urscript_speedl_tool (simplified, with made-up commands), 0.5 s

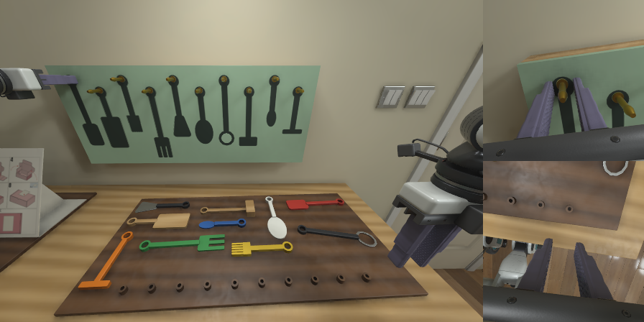R 326 312 195, 0 100 0, 100 0 3, 34. L -573 3 588, -1 1 100, 100 -1 1, 30. Base. Head -1 27. Camera 491, 0 45 89, 100 0 0

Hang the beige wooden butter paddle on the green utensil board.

right: speedl(in_tool([0.000, 0.000, 0.000, 0.00, 0.00, 0.00]), a=5)
right: rq_move(187)
left: speedl(in_tool([-0.001, 0.001, -0.046, 0.00, 0.00, 0.02]), a=5)
left: rq_move(187)
set_base([0.000, 0.000, 0.000])
set_head([0.00, 0.00])
